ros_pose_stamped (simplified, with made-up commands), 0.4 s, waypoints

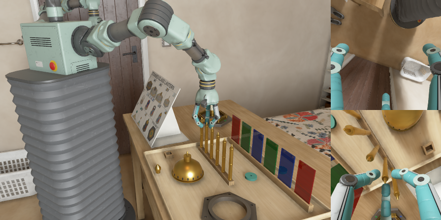R 179 -646 937, 0 0 -100, 20 98 0, 25, tips 0 -21 147, 18 10 146, -18 10 147. L 410 189 1204, 0 0 -100, -98 -22 0, 142, tips 0 82 147, 71 -41 147, -71 -41 147. Base. Camera -714 -1067 1371, 77 53 -35, 56 -83 -4
right_pose: {position: {x: 0.1791, y: -0.6462, z: 0.9366}, orientation: {x: -0.100, y: -0.995, z: -0.001, w: 0.002}}
right_gripper: {position: 0.0253}
right_thumb: {thumb_x: 0.0000, thumb_y: -0.0206, thumb_z: 0.1469}
right_index: {index_x: 0.0180, index_y: 0.0103, index_z: 0.1464}
right_middle: {middle_x: -0.0178, middle_y: 0.0104, middle_z: 0.1466}
left_pose: {position: {x: 0.4101, y: 0.1887, z: 1.2040}, orientation: {x: 0.780, y: -0.626, z: -0.001, w: 0.001}}
left_gripper: {position: 0.1421}
left_thumb: {thumb_x: 0.0000, thumb_y: 0.0820, thumb_z: 0.1466}
left_index: {index_x: 0.0711, index_y: -0.0410, index_z: 0.1465}
left_middle: {middle_x: -0.0711, middle_y: -0.0410, middle_z: 0.1465}
base: {forward: 0.0000, left: 0.0000, turn_left: 0.000}

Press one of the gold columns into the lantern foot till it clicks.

right_pose: {position: {x: 0.1792, y: -0.6465, z: 0.9205}, orientation: {x: -0.100, y: -0.995, z: 0.000, w: 0.002}}
right_gripper: {position: 0.0251}
right_thumb: {thumb_x: 0.0000, thumb_y: -0.0202, thumb_z: 0.1471}
right_index: {index_x: 0.0180, index_y: 0.0102, index_z: 0.1464}
right_middle: {middle_x: -0.0180, middle_y: 0.0107, middle_z: 0.1467}
left_pose: {position: {x: 0.4100, y: 0.1887, z: 1.2040}, orientation: {x: 0.780, y: -0.626, z: -0.001, w: 0.001}}
base: {forward: 0.0002, left: 0.0000, turn_left: 0.000}
